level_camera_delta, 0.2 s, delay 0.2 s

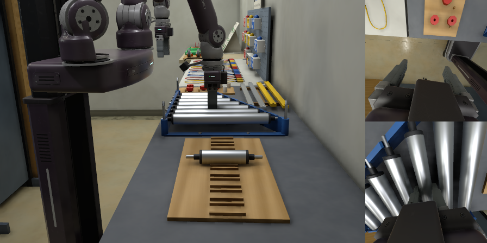R 86 278 1091, 0 100 0, -8 0 -100, 31. L -91 156 1641, 0 100 0, -20 0 -98, 94. Base. Camera 325, -1 28 96, 100 3 0

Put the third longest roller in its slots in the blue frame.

R499501499501500501515 L500500500 B500500500
